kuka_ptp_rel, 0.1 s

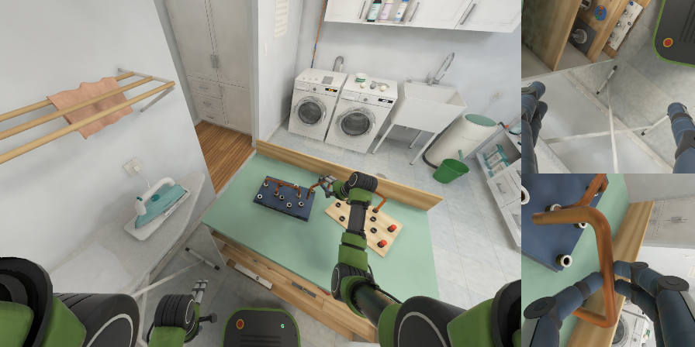R joints 17 18 97 14 -100 -42, 678 -288 1037, 76 41 -50, 43 25 86, 9, tips 0 -13 144, 12 13 146, -12 12 146. L joints 1 -53 141 0 -102 2, 181 224 912, 44 3 -90, -90 -5 -44, 126, tips 0 75 145, 12 -74 147, -12 -74 147. Torso joints 706. Base. Camera 111 2 1711, 68 2 -73, 4 -100 0

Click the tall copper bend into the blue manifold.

R: PTP_REL {A1 -0.67, A2 1.14, A3 -1.51, A4 0.62, A5 -0.88, A6 -3.01}
R: GRIP(0.0)
